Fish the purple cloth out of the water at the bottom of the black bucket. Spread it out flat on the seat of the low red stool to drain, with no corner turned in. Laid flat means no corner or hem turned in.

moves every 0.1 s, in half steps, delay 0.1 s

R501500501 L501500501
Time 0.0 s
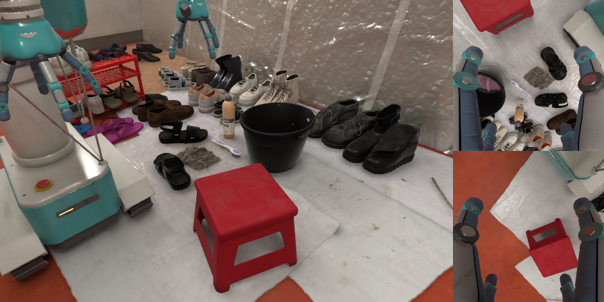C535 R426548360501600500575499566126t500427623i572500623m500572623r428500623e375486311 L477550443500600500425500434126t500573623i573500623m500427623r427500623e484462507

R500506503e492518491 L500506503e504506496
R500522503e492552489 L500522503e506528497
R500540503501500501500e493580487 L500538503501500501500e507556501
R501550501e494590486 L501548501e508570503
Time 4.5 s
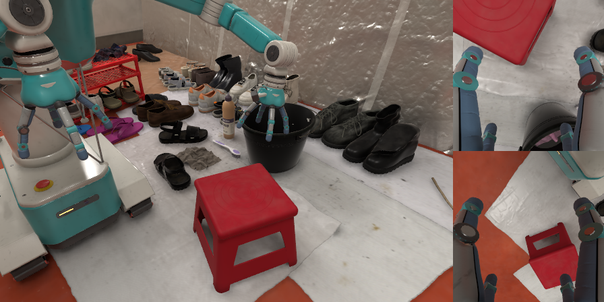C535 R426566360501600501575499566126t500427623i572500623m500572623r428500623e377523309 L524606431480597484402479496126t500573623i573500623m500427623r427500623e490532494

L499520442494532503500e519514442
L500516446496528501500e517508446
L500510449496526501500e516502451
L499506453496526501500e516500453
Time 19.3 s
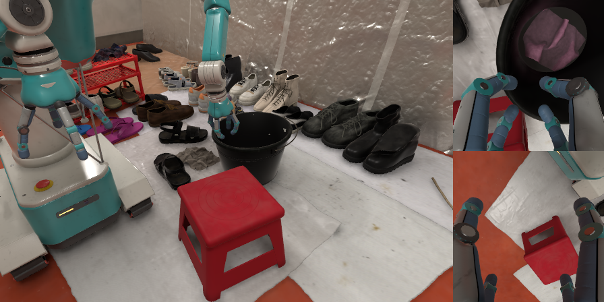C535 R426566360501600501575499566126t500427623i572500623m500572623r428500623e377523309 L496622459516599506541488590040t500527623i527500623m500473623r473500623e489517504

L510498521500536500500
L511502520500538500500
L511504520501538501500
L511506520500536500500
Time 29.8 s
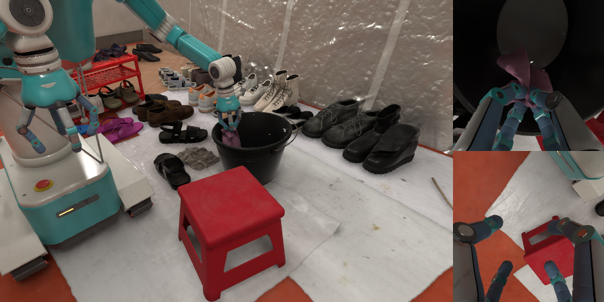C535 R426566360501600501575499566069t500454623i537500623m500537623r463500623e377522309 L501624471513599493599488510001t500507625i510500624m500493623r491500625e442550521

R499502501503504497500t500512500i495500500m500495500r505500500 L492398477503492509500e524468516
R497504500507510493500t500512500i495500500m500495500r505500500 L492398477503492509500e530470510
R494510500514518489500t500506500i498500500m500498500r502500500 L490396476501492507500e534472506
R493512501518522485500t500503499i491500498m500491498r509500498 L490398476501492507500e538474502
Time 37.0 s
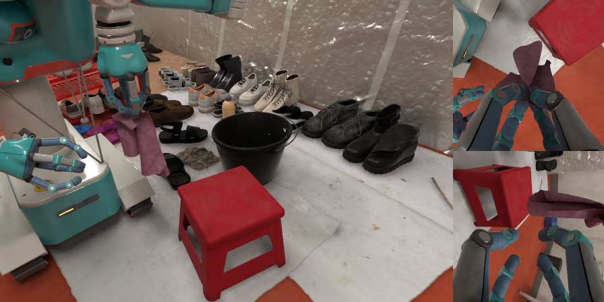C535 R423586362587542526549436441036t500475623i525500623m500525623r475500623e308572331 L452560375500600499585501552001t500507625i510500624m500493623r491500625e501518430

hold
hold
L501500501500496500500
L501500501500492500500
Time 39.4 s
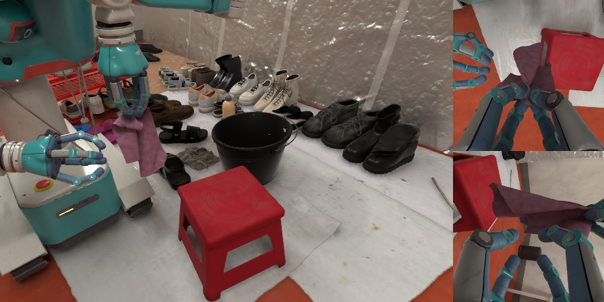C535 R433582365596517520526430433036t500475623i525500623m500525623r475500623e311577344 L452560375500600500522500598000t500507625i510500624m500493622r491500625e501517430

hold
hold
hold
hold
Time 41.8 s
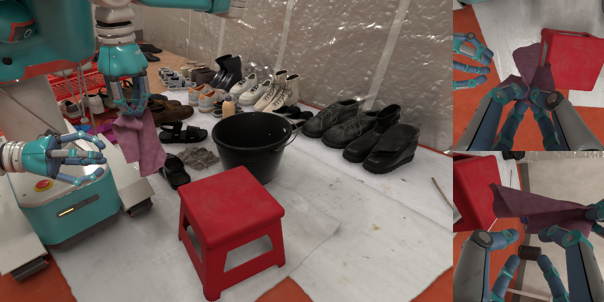C535 R433582365596518520526430434036t500475623i525500623m500525623r475500623e311577344 L452560375500600500522500598000t500507625i510500624m500493622r491500625e501517430

hold
hold
hold
hold
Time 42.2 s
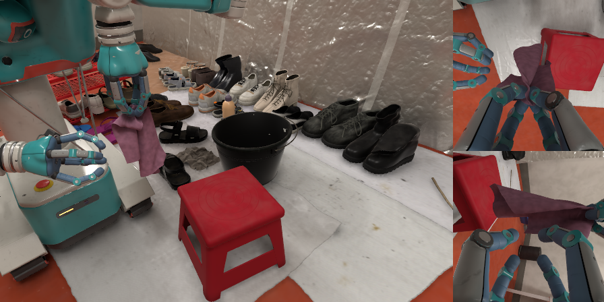C535 R433582365596518520526430434036t500475623i525500623m500525623r475500623e311577344 L452560375500600500522500598000t500507625i510500624m500493622r491500625e501517430

hold
hold
hold
hold
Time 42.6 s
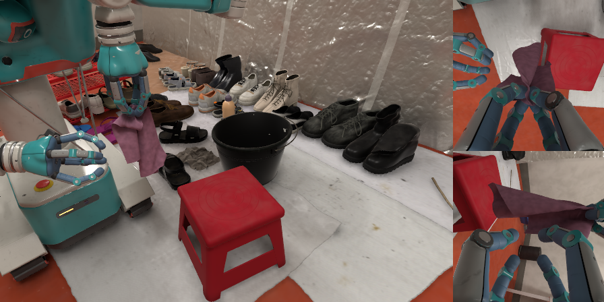C535 R433582365596518520526430434036t500475623i525500623m500525623r475500623e311577344 L452560375500600500522500598000t500507625i510500624m500493622r491500625e501517430

R513500502500502500500
R525500500500506500500
R535500502500508500500
R542502503500508500500
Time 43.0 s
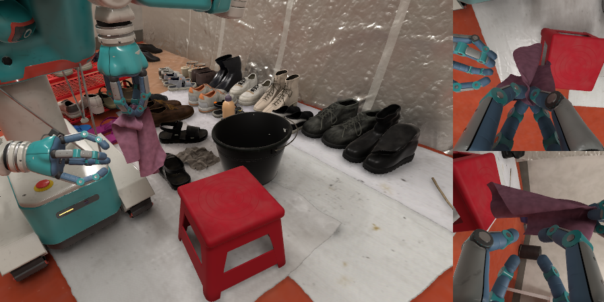C535 R436582365597517518525430433036t500475623i525500623m500525623r475500623e313578346 L452560375500600500522500598000t500507625i510500624m500493622r491500625e501517430

R542504503
R535504504
R532504504
R531504506
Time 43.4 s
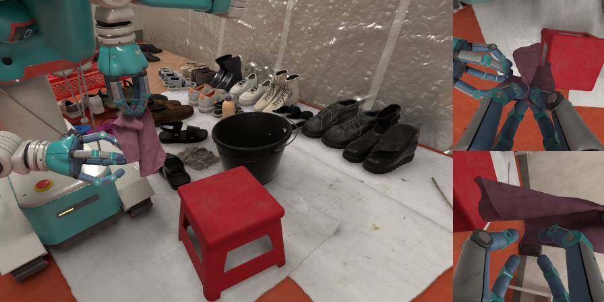C535 R445583365597517515523430432036t500475623i525500623m500525623r475500623e323580351 L452560375500600500522500598000t500507625i510500624m500493622r491500625e501517430

R525504506
R520502506
R511502503
hold
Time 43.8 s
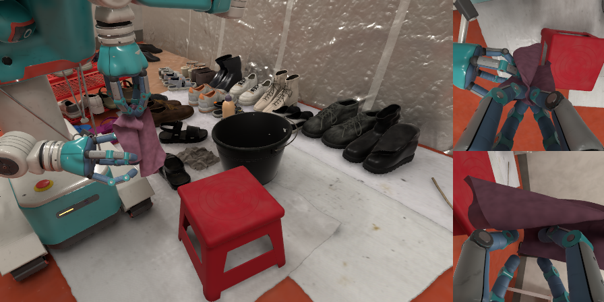C535 R450584366597517515523430432036t500475623i525500623m500525623r475500623e327580351 L452560375500600500522500598000t500507625i510500624m500493622r491500625e501517430

hold
hold
hold
hold
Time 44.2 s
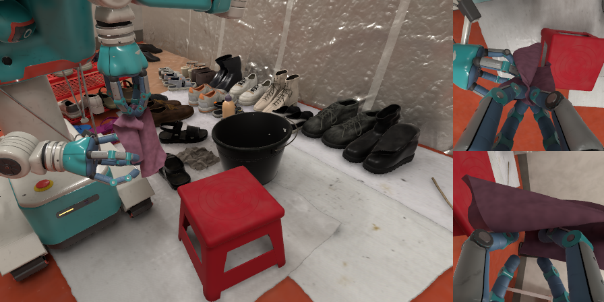C535 R450584366597517515523430432036t500475623i525500623m500525623r475500623e327580351 L452560375500600500522500598000t500507625i510500624m500493622r491500625e501517430

hold
hold
hold
R504494501t500505500i496500500m500496500r504500500
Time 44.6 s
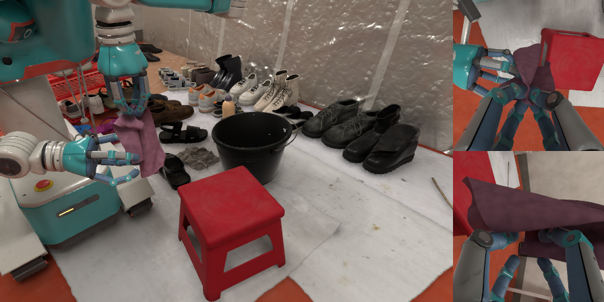C535 R450584366597517515523430432036t500475623i525500623m500525623r475500623e327580351 L452560375500600500522500598000t500507625i510500624m500493622r491500625e501517430

R507492501i495500500m500495500r505500500
R506494503t500506500i495500500m500495500r505500500
Rt500506500i495500500m500495500r505500500
Rt500506500i495500500m500495500r505500500
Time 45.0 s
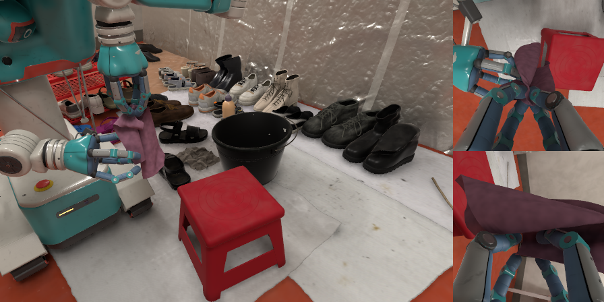C535 R451583366597517515523430432027t500480623i521500623m500521623r479500623e328580351 L452560375500600500522500598000t500507625i510500624m500493622r491500625e501517430

Rt500506500i495500500m500495500r505500500
Rt500506500i494500500m500494500r506500500
Rt500506500i494500500m500494500r506500500
Rt500506500i494500500m500494500r506500500
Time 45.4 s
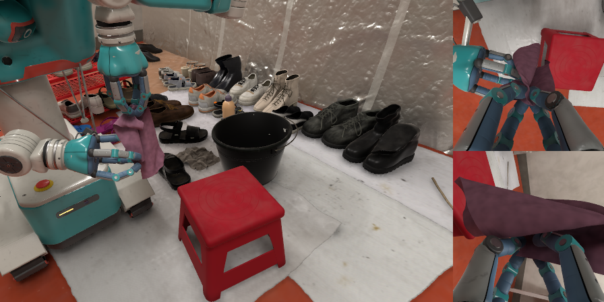C535 R451583366597517515523430432014t500488624i515500624m500515624r485500624e328580352 L452560375500600500522500598000t500507625i510500624m500493622r491500625e501517430

Rt500506500i494500500m500494500r506500500
Rt500506499i494500499m500494499r506500499
Rt500506499i494500499m500494499r507500499
Rt500507499i493500499m500493499r507500499
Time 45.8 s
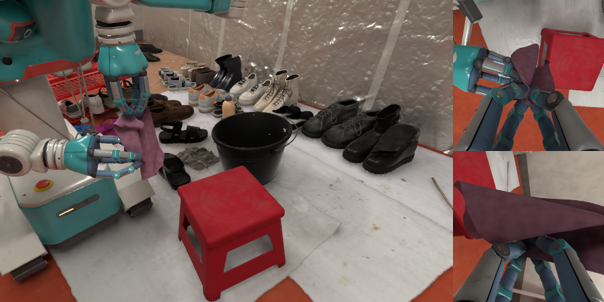C535 R451583366597517515523430432002t500493624i509500624m500509624r490500624e328580352 L452560375500600500522500598000t500507625i510500624m500493622r491500625e501517430

Rt500504499i492500501m500492501r509500501
Rt500502498i490500500m500491500r504500498
Rt500505497i488500498m500489498r508500496
Rt500511495i486500491m500486491r515500492
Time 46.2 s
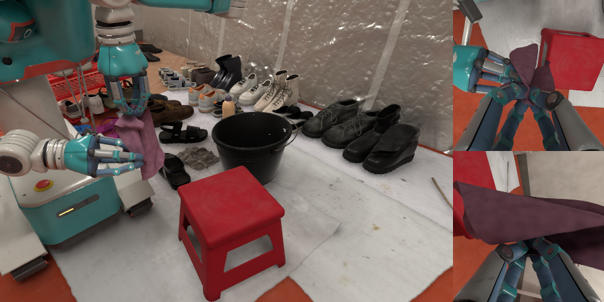C535 R451583366597517515523430432001t500494625i509500628m500509628r491500628e328580352 L452560375500600500522500598000t500507625i510500624m500493622r491500625e501517430

Rt500514493i480500485m500480485r521500488
Rt500516491i476500482m500476482r525500485
Ri477500484m500477484
hold
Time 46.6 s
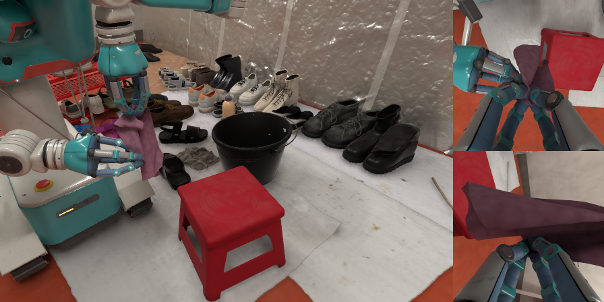C535 R451583366597517515523430432000t500496625i508500626m500508626r491500627e328580351 L452560375500600500522500598000t500507625i510500624m500493622r491500625e501517430

hold
hold
hold
hold
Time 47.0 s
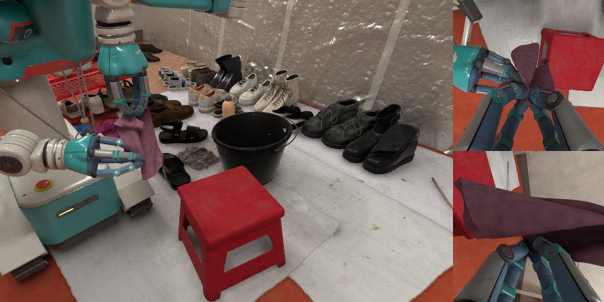C535 R451583366597517515523430432000t500496625i508500626m500508626r491500627e328580351 L452560375500600500522500598000t500507625i510500624m500493622r491500625e501517430

hold
hold
hold
hold
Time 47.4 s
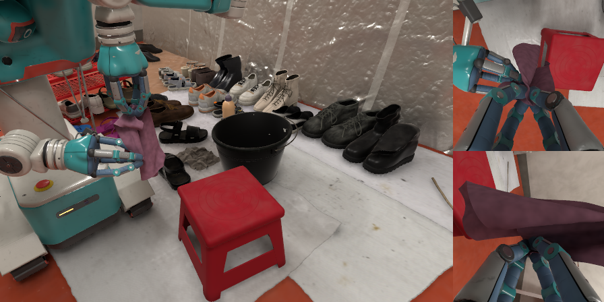C535 R451583366597517515523430432000t500496625i508500626m500508626r491500627e328580351 L452560375500600500522500598000t500507625i510500624m500493622r491500625e501517430

hold
hold
hold
hold
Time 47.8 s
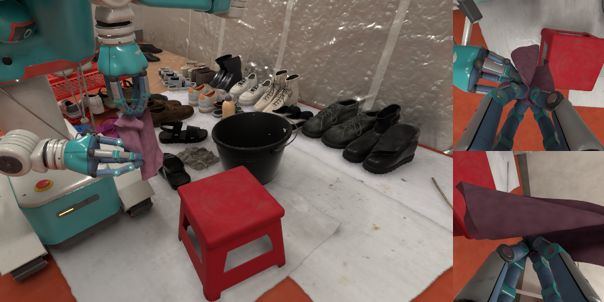C535 R451583366597517515523430432000t500496625i508500626m500508626r491500627e328580351 L452560375500600500522500598000t500507625i510500624m500493622r491500625e501517430

hold
hold
hold
hold
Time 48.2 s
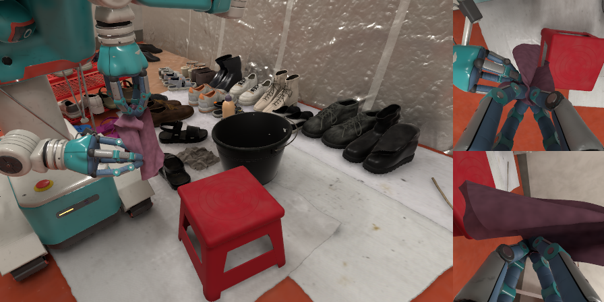C535 R451583366597517515523430432000t500496625i508500626m500508626r491500627e328580351 L452560375500600500522500598000t500507625i510500624m500493622r491500625e501517430

hold
hold
hold
hold
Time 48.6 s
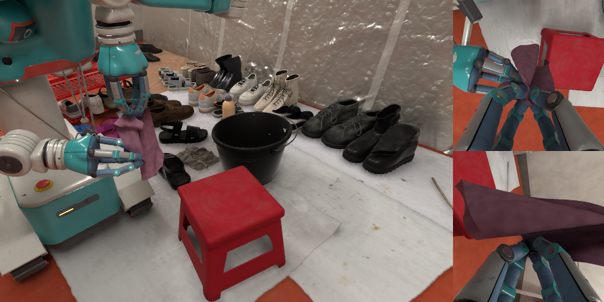C535 R451583366597517515523430432000t500496625i508500626m500508626r491500627e328580351 L452560375500600500522500598000t500507625i510500624m500493622r491500625e501517430

hold
hold
hold
hold
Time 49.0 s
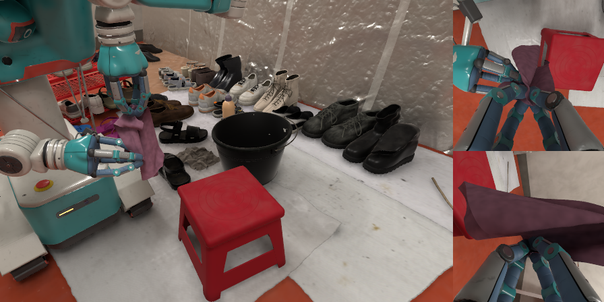C535 R451583366597517515523430432000t500496625i508500626m500508626r491500627e328580351 L452560375500600500522500598000t500507625i510500624m500493622r491500625e501517430

hold
hold
hold
hold
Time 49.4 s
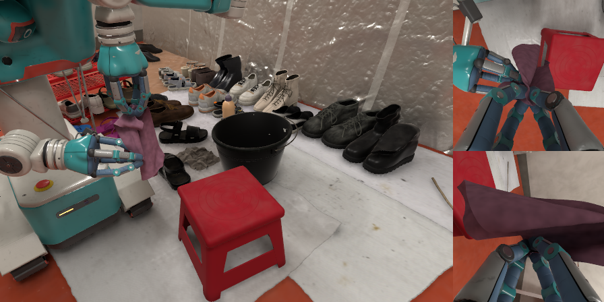C535 R451583366597517515523430432000t500496625i508500626m500508626r491500627e328580351 L452560375500600500522500598000t500507625i510500624m500493622r491500625e501517430

hold
hold
hold
hold
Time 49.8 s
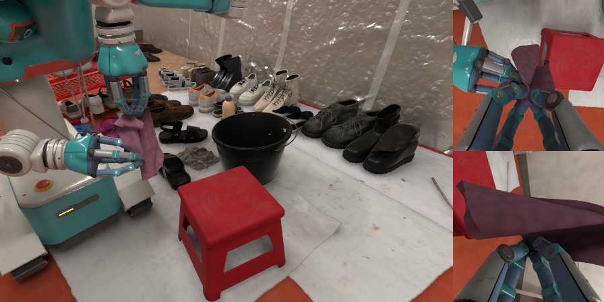C535 R451583366597517515523430432000t500496625i508500626m500508626r491500627e328580351 L452560375500600500522500598000t500507625i510500624m500493622r491500625e501517430

Re497498483
Re499498476
R503496503503502503500 L507498501
R507490504508504509500 L518498499497500503500
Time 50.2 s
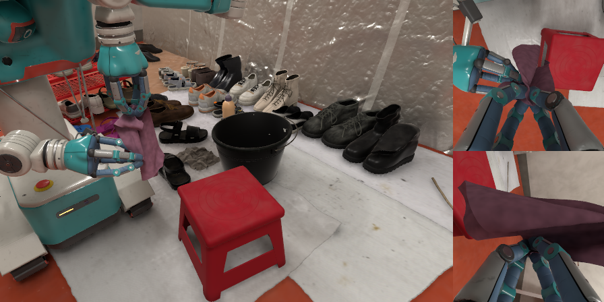C535 R451584366597517515523430432000t500496625i508500626m500508626r491500627e328579349 L452560375500600500522500598000t500507625i510500624m500493622r491500625e501518430

R514484509515508513500e515500518 L533496496494500506500
R520480511524510519500e525502531 L544496493493500507500
R523478511527512521500e532502541 L551492492493500507500
R523478511527512524500e535498544 L554494492493498507500
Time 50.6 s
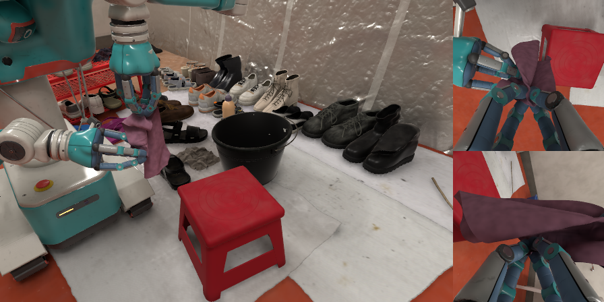C535 R454581367596525512525441423000t500496625i508500626m500508626r491500627e333580354 L458559374496600496522504597000t500507625i510500624m500493622r491500625e503516436

R523476511527514524500i478500485e539494543 L554494492493498507500
R524476513528514523500e541492541 L551494492493500507500
R524476513528512523500e544490527 L551494492491500508500
R523476511528512523500e545486500 L552492493491500508500
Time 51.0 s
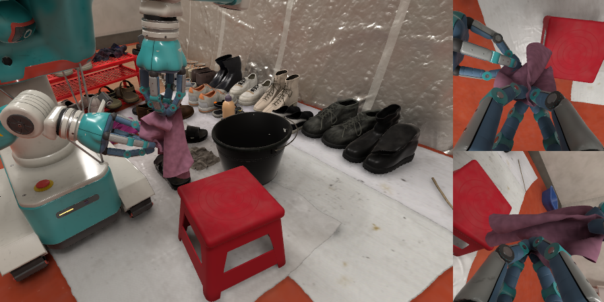C535 R459576370592539510525464410000t500496624i508500626m500508626r491500627e342578364 L469558371491599492521510597000t500507625i510500624m500493622r491500625e504515443

R523478511528512523500e547484479 L554492492493500507500
R523478511525512523500e548480472 L552494490493500507500
R521480510524512521500e544480471 L547496493494500506500
R517484509520510517500e534482472 L535494496494500506500
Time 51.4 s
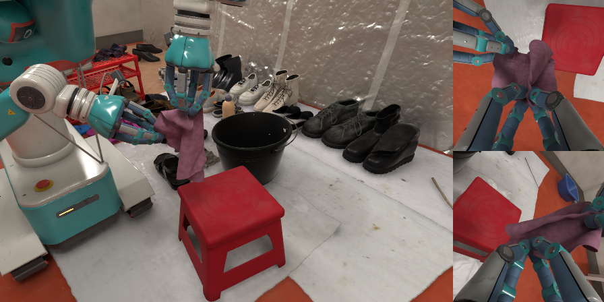C535 R464572372585552512521488403000t500496624i508500625m500508626r491500627e354574362 L481557369484598486520517597000t500507625i510500624m500493622r491500625e505514448

R511490506513506510500e519490479 L523496497
Re504496487 L511498500
R500500503501500501500
hold
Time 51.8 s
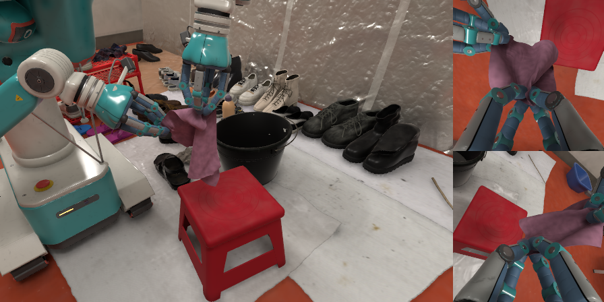C535 R466569373581557513517499401000t500496624i508500625m500508626r491500627e360571358 L486556368482597484520520596000t500507625i510500624m500493622r491500625e505514449

hold
hold
hold
L499496501
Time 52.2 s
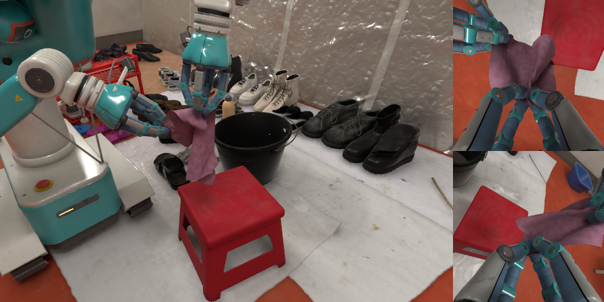C535 R466570373581558514517500401000t500497624i508500625m500508626r491500627e360571358 L486556368482597484520519596000t500507625i510500624m500493622r491500625e505514449

hold
hold
hold
hold
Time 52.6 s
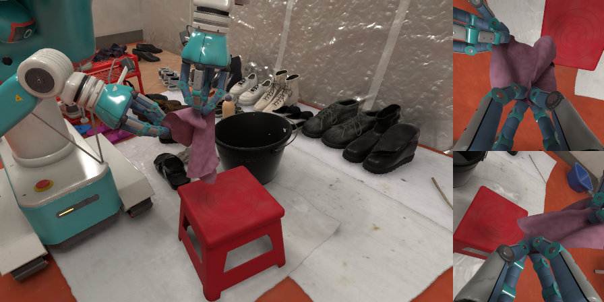C535 R466570373581558514517500401000t500497624i508500625m500508626r491500627e360571358 L486556368482597484520519596000t500507625i510500624m500493622r491500625e505513449

hold
hold
hold
hold
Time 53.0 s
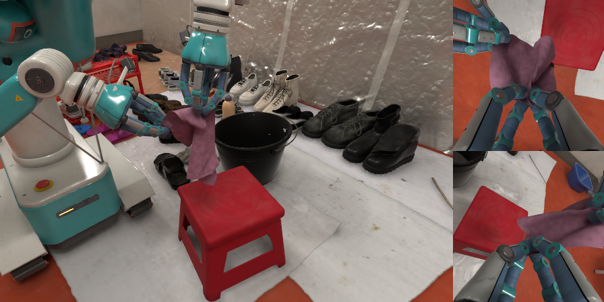C535 R466570373581558514517500401000t500497624i508500625m500509626r491500627e360571358 L486556368482597484520519596000t500507625i510500624m500493622r491500625e505513449

hold
hold
hold
hold
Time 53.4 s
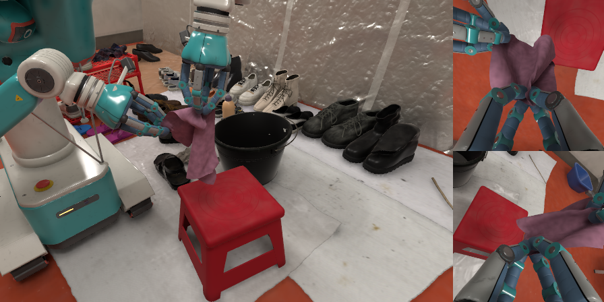C535 R466570373581557514517500401000t500497624i508500625m500509626r491500627e360571358 L486556368482597484520519596000t500507625i510500624m500493622r491500625e505513449

hold
Lt500484491i483500490m500514491r519500488
Lt500494494i492500494m500505495r509500492
Lt500509498i506500499m500490500r493500498
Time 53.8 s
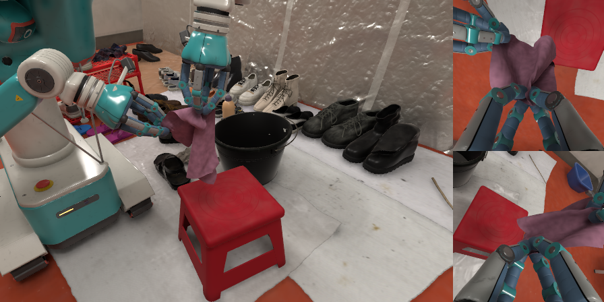C535 R466570373581558514517500401000t500497624i508500625m500509626r491500627e360571358 L486556368482597484520519596000t500507625i510500624m500493622r491500625e505513449

Lt500517499i514500500m500482501r485500499
Lt500518499i515500501m500481502r483500500
Lt500511500i511500501m500487502r487500501
Li505500500m500495500r494500500
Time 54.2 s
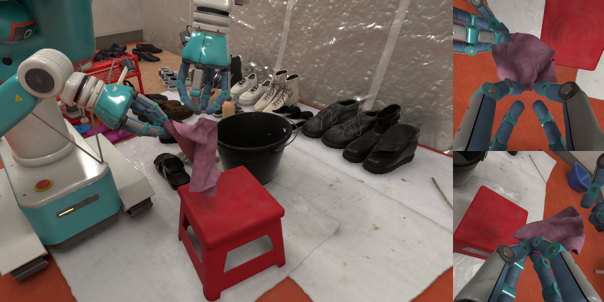C535 R466570373581558514517500401000t500497624i508500625m500509626r491500627e360571358 L486556368482597484520519596028t500521624i520500623m500480623r481500623e505513449

Lt500501500m500499500
Lt500499500
hold
L503500506499498501500
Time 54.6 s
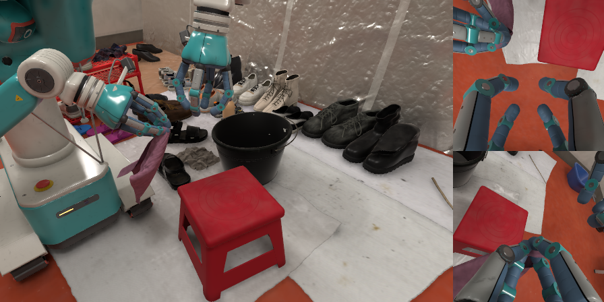C535 R466570373581558514517500401000t500497624i508500625m500509626r491500627e360571358 L486556368482597484520519596037t500525623i525500623m500475623r475500623e505513449

L513502516497492506500
Re494502489 L517502523496490510500
Re499498465 L513502516
Re500492443 L504500507499498501500
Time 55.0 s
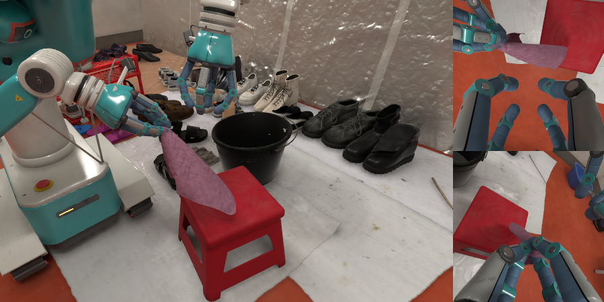C535 R466570373581557514517500401000t500497624i508500625m500509626r491500627e360571358 L488556370479596482515522597036t500524623i525500623m500475623r475500623e506513453

R501500499e502486434
R501498499500502500500e503482438 L504500504499498501500
R503494500504506504500e507488468 L518504521497488508500
R507486504510508507500 L535506541494478517500
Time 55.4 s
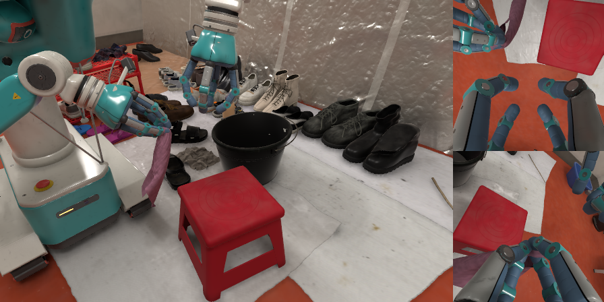C535 R466570373581557513516500401000t500497624i508500625m500509626r491500627e361568345 L488556371478596481513523597036t500524623i525500623m500475623r475500623e506513455

R511480503517514511500 L543506553491476520500e497486568
R514476503523518514500 L542508554490474521500e494482568
R514472503523520514500e530482510 L536514551490474521500
R516474502521520516500e531480506 L529520550490476521500
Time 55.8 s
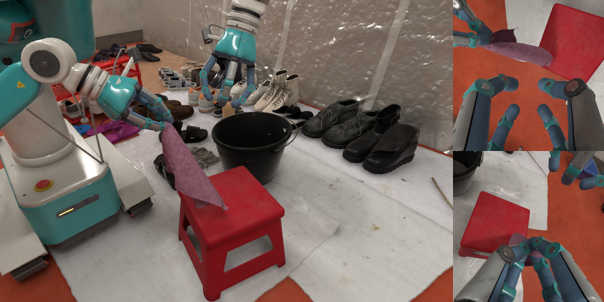C535 R468566373577562513506513401000t500497624i508500625m500509626r491500627e366566348 L496557380469591471492528596036t500524623i525500623m500475623r475500623e505511469

R517472503521520516500e531480512 L522526548486480520500
R516474504523518514500e528478506 L514538551480484517500
R513478502518516513500e523478489 L502550551474490514500
R508484500514512509500e517480480 L493560549470494513500
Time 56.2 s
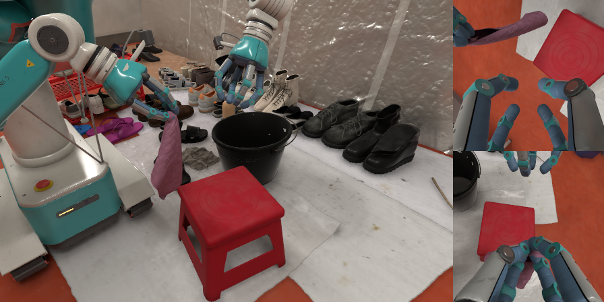C535 R471560374572569513489529405000t500497624i508500625m500509626r491500627e374560350 L501563390462581456473535589036t500524623i525500623m500475623r475500623e501510483

R506492500507506504500e506490483 L487568547469494514500
L481572547469494514500
L478574547470494513500
L480572545472494511500
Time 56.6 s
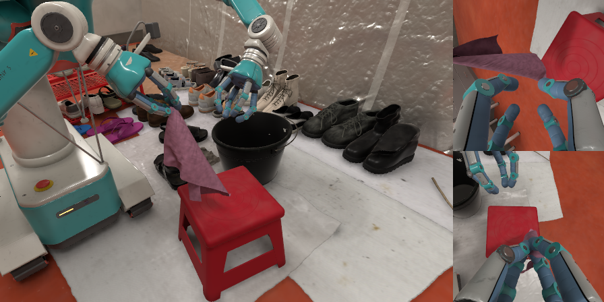C535 R472558374569571514483535408000t500498624i508500625m500509626r491500627e377557348 L498577400456565437464551578036t500524623i525500623m500475623r475500623e495516496

L483560539474496508500
L487544530480496508500
L493524516490498504500
hold
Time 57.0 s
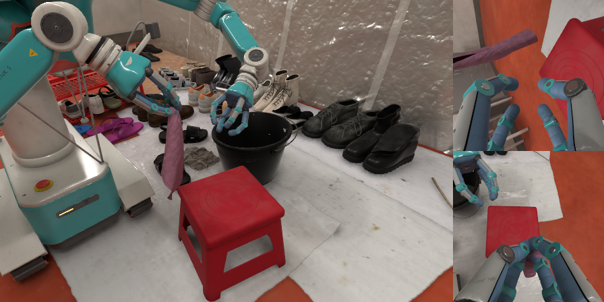C535 R472558374569571514483535408000t500498624i508500625m500509626r491500627e377557348 L495589407455548425456562565036t500524623i525500623m500475623r475500623e485531503

hold
L501500501500500500500
hold
hold
